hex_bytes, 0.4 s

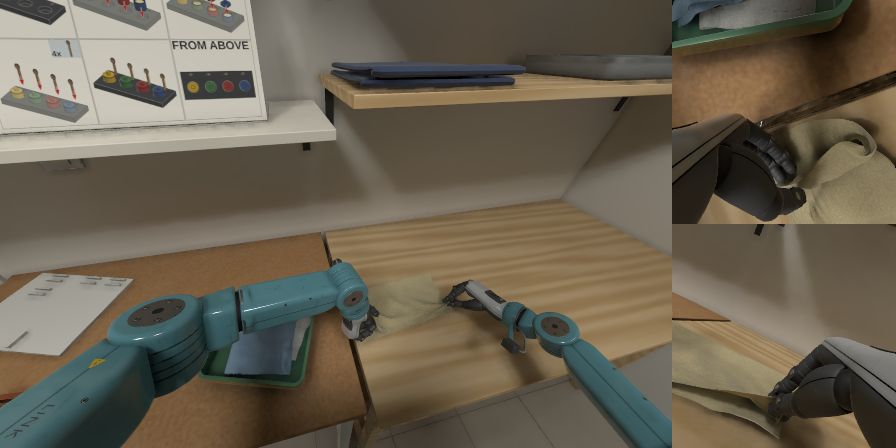R 322 565 365, -46 83 31, -20 -44 88, 0, tips 15 45 125, 22 52 126, 3 46 125. L 95 561 310, 68 61 40, 45 -78 43, 17, tips 16 -31 124, 21 -63 125, 4 -63 125. Base. Head -12 38. Camera 593, 0 62 79, 100 0 0

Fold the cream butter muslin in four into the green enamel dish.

800800800800800800FFF800800800800800800800800800829795752800800800D35800800800800800800800800800800800800800800
